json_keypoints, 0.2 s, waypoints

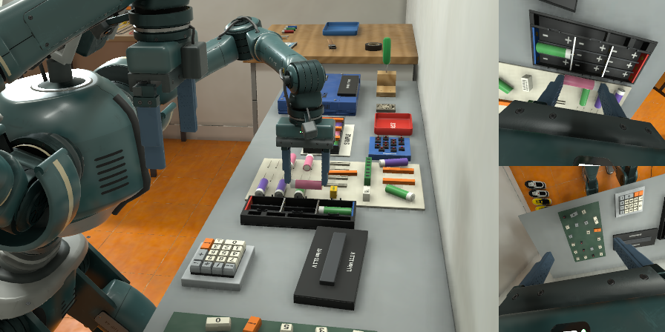R 319 -265 327, 0 0 -100, 0 100 0, 110. L 412 214 67, 0 0 -100, -100 1 0, 64. Base. Camera 564 -907 577, -21 89 -39, 98 22 -4
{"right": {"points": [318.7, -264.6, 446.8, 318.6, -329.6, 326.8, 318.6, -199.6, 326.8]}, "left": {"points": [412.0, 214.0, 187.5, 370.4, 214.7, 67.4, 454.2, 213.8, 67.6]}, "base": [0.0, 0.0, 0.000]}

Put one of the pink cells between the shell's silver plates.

{"right": {"points": [318.5, -264.4, 447.1, 318.5, -329.4, 327.1, 318.5, -199.4, 327.1]}, "left": {"points": [406.3, 182.5, 183.5, 368.8, 182.4, 63.6, 442.9, 182.8, 63.3]}, "base": [-0.2, 0.2, 0.000]}
